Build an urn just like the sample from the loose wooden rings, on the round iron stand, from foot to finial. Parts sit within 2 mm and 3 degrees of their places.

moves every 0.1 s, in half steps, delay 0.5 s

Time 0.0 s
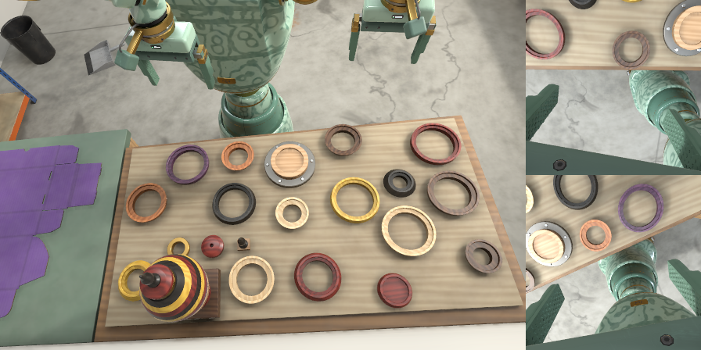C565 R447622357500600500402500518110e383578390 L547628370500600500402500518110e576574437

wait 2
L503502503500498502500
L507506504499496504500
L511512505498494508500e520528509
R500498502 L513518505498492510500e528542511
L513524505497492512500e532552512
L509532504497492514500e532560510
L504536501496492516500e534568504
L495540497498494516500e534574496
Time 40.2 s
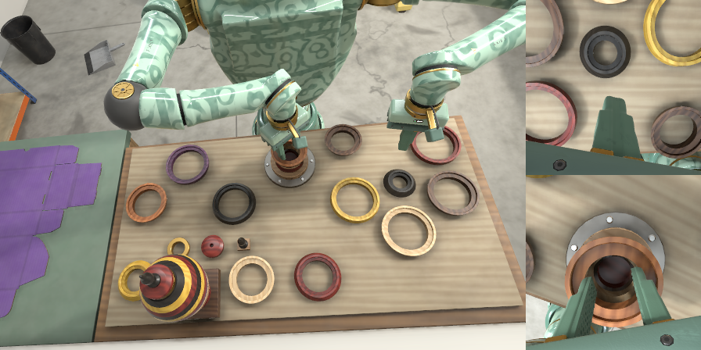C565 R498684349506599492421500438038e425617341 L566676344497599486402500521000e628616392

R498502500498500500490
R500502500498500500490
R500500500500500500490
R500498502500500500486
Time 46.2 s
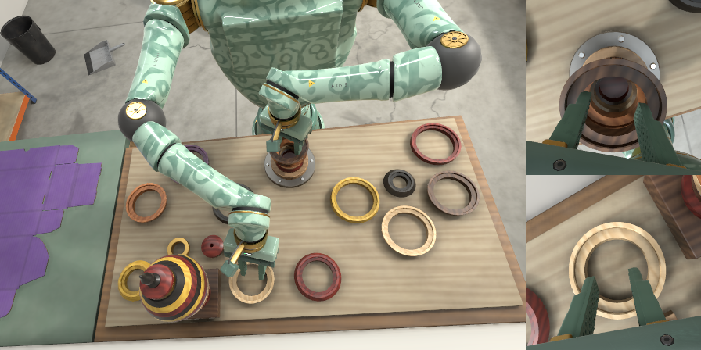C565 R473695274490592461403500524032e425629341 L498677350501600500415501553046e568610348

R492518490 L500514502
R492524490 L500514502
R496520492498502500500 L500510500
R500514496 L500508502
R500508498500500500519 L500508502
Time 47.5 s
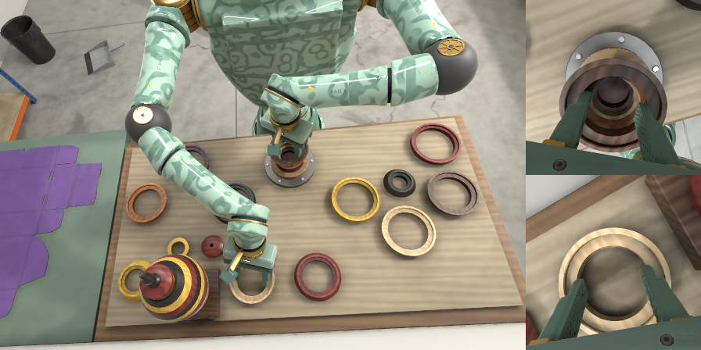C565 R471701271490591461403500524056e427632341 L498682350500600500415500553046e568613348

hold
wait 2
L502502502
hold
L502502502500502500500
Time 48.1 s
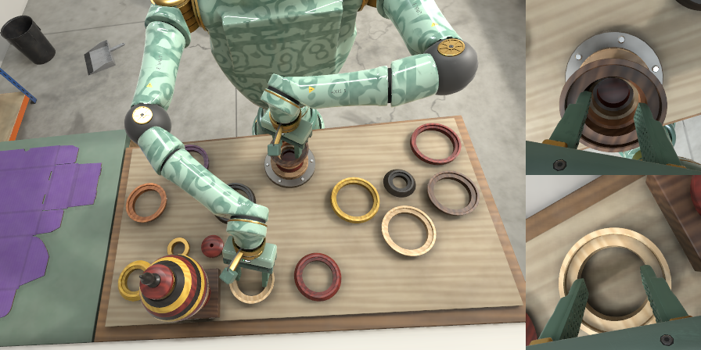C565 R471700271490591461403500523056e426633341 L498682350500600500415500553046e568614348

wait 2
L500502500500500500490
L500502500500500500490
L500502502500500500490
L500498502500500498488
L500498502
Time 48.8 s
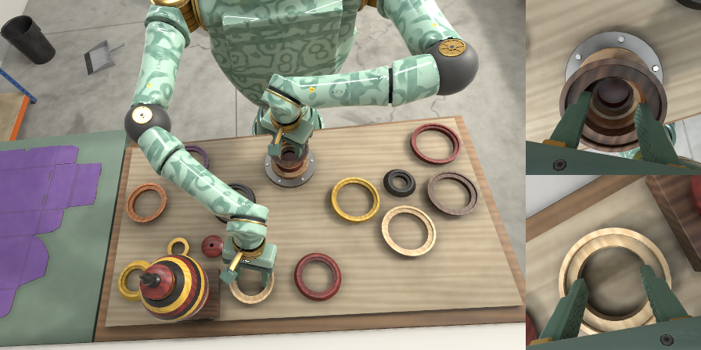C565 R471700271490591461403500523056e426632341 L498682350500600500415500553046e569614348

hold
R502488500500498500500 L500488500
R506470500500496500500 L502466500
R514448503500492500500e498466498 L520458497498498502500
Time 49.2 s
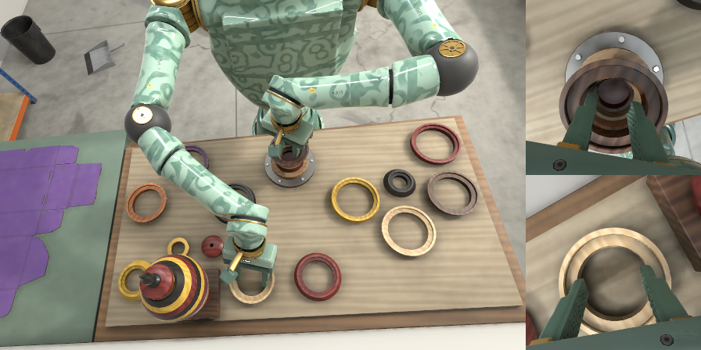C565 R471700271490591461403500523056e426633341 L498682350500600500415500553024e569614348

R526430509500488500500 L553470488498496502500
R535422520500484500500 L583482480498492502500
R540424534500480500500 L599488477496490500500e599500531
R542430548500476500500 L601490475494488500500e602504539
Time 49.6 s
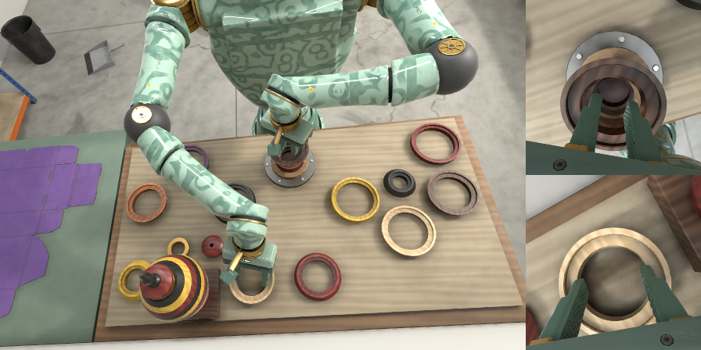C565 R471699271491591461402500522056e426632341 L498680350500600500415500553024e568613348

R543440562500474500500 L603494475494486502500e598508547
R545454572500472500500 L605502475494486502521e594516552
R542464578500472500500 L605506475494484500500
R538472584500472500500 L605510473494484500500
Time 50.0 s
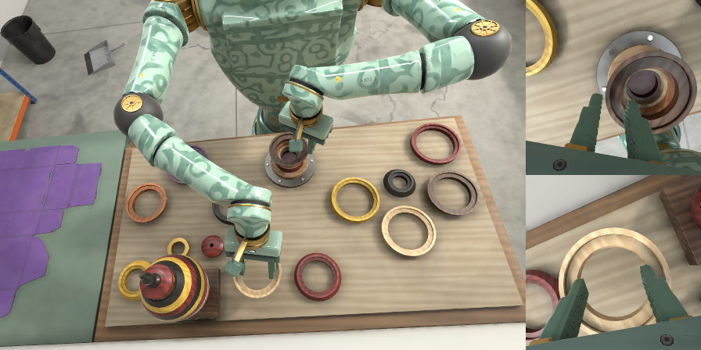C565 R478684274495591460401500512056e425624341 L511675347499600498413500549024e580609351

R534482590502470500500 L603514475494484502500
R530490593502470500500 L603518475494482502500
R528496595502470500500 L603522475492482502500
R521500597502470500500 L601528475492484500500
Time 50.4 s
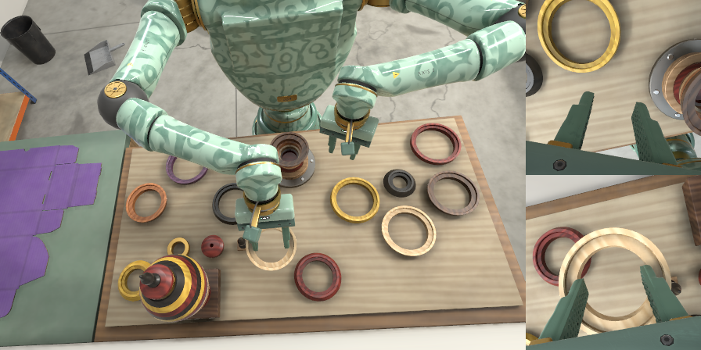C565 R487672287503591459400500492056e421616342 L533674341498600493409501541045e601611361

R518506597500472500500 L601530475492484500500
R516510597500474500500 L599532475494484502500
R512514597502474500500 L599536477494486502500
R508516596502476500500 L597540477494488500500
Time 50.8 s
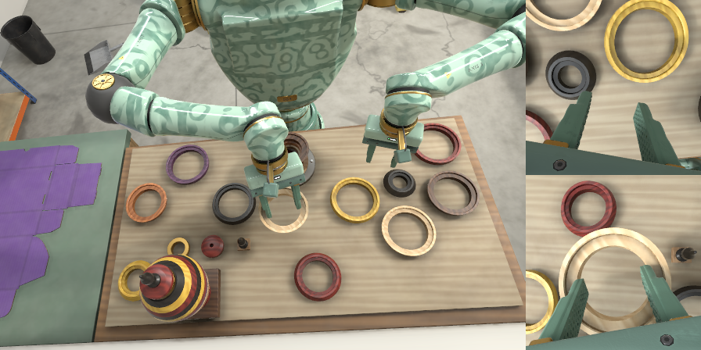C565 R494669306512591461404500471056e418613343 L555677335497599489404500528045e618616375

R502518594502480500500 L593542476494488500500
R498518582502484500500 L583536478496490500500
R497516564502490500500 L565528481496494500500
R498510542502494500500 L541516488498496500500
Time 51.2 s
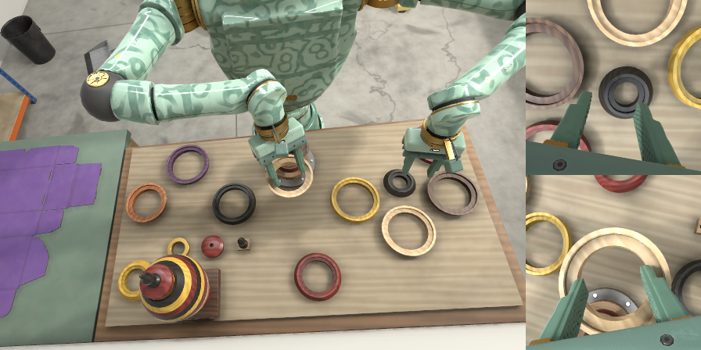C565 R498670327520591464412500452056e416612344 L577684330497599484401500517045e627621389

R499504520 L516506495
hold
hold
hold
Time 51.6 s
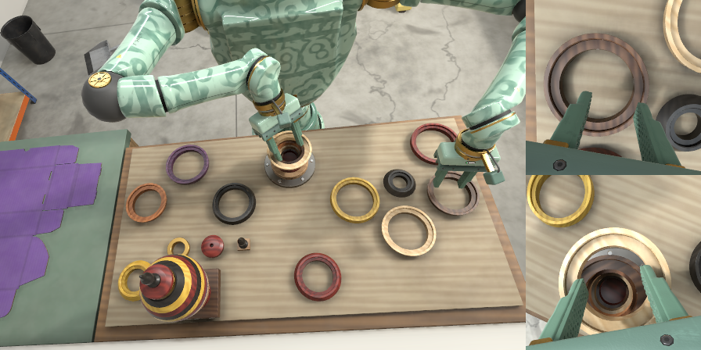C565 R498674345525591467420500440056e416612344 L596693325498598480400500509045e631625397

hold
hold
hold
L498498500
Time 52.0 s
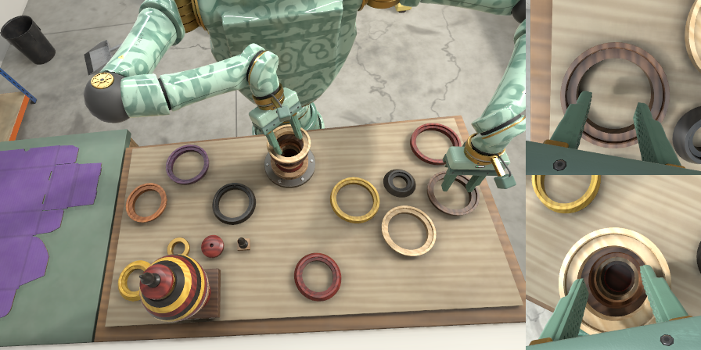C565 R498675349525591468421500439056e417612343 L600694323498598480400500508045e631626398

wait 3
R498506502
R498514502
R500514500
R500508500
R500506502
R500508502
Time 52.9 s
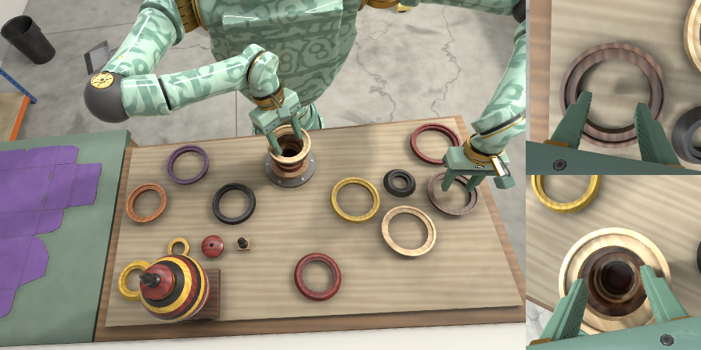C565 R498675349525591468421500439056e417612343 L599694323498598480400500508045e631626398

R500506500
R500504500
hold
hold
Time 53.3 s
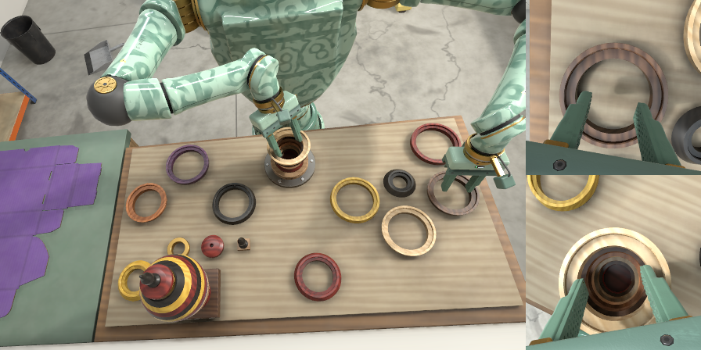C565 R498677349525591468421500439056e417614343 L599694323498598480400500508045e631626398

R500502502500500500490
R500502502500500500490
R500500500500500500486
hold
hold
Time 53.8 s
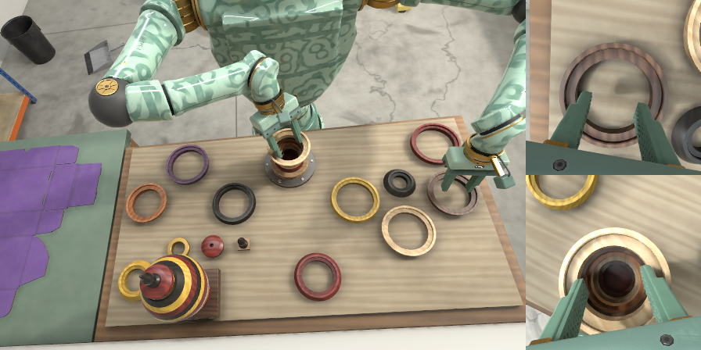C565 R498679349525591468421500439056e417615343 L599694323498598480400500508045e631626398

hold
R496488506
R489468512
R472458509
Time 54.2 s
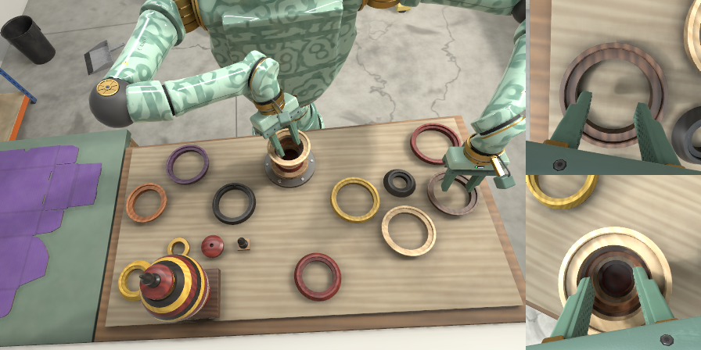C565 R498679349525591468421500439032e418616343 L599694323498598480400500508045e631626398

R442464495502504502500
R417478482504508502500
R405494476504512502500
R399506473504514502500
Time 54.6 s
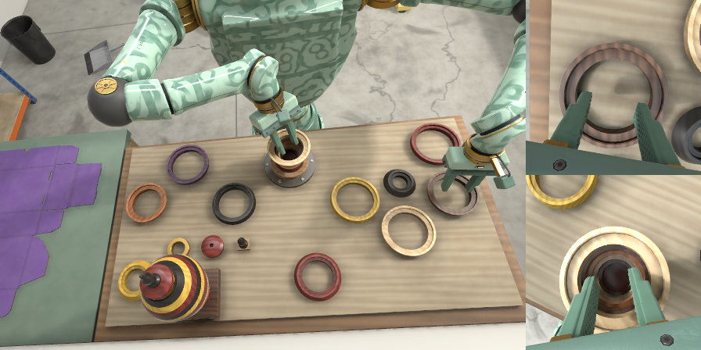C565 R498677349525591468421500439032e417615343 L599694323498598480400500508045e631626398

R399512473506514502500
R399518475506516504508
R397522475506518504500
R399526473506518504500
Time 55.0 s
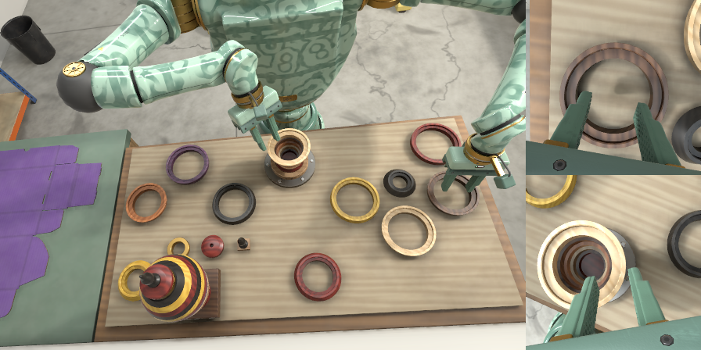C565 R484671347523592469419501442032e404610348 L599694323498598480400500508045e631626398

R401526473506518504500
R401528475508520504500
R401530475508520504500
R401530475506518504500
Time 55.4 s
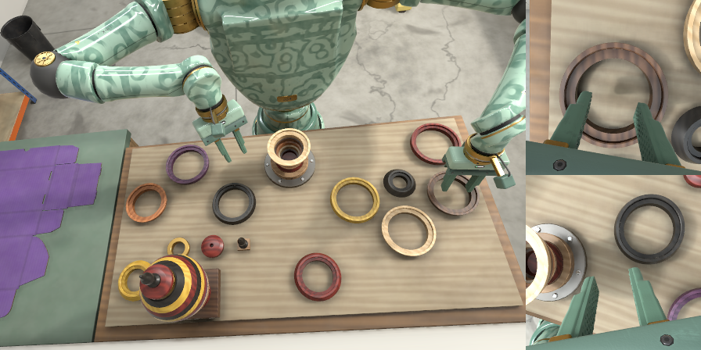C565 R462674342518594470413502451040e383614362 L599694323498598480400500508045e631626398

R401530475506518504500
R403532473506518504500
R403534473506516504500
R405534474504514502500
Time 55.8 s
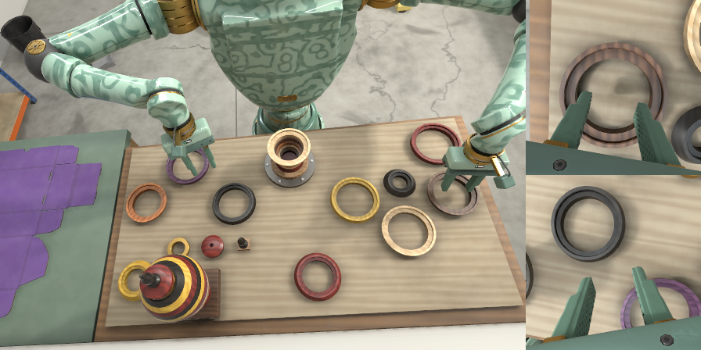C565 R441680336512596473407502464040e370619378 L599694323498598480400500508045e631626398

R405532474504512502500
R417528478504510502500
R435522481502508502500
R459514488
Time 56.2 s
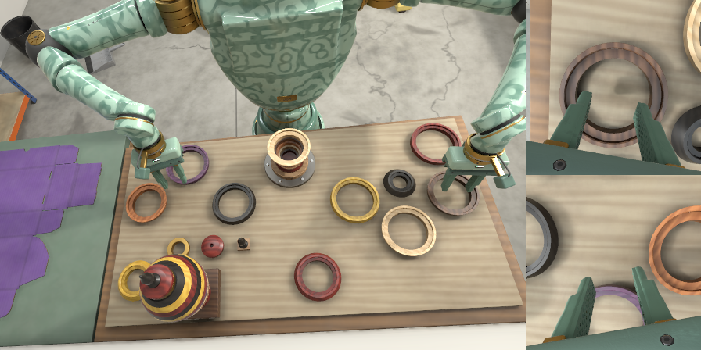C565 R420687331507597477403501476040e364622391 L599694323498598480400500508045e631626398

R482506495500502502500
hold
hold
R502508502
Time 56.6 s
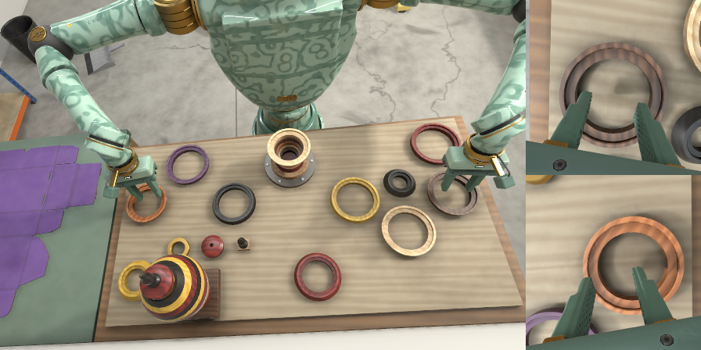C565 R400694325504598480401501485040e362624396 L599694323498598480400500508045e631626398

R502518502
R502522500
R502520498
R500514498
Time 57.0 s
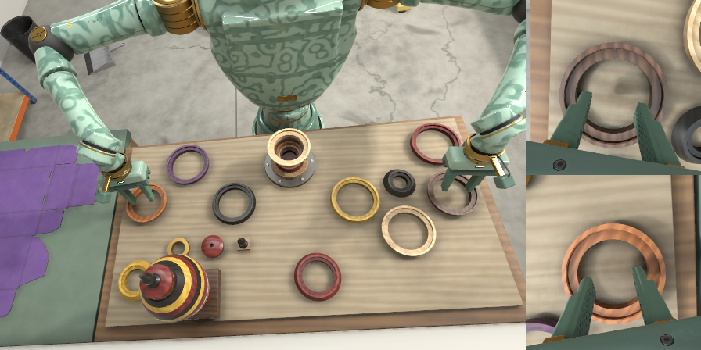C565 R397695324503598480401500486040e362624397 L599694323498598480400500508045e631626398

R500508498500500500519
hold
R502500500500498500522
hold
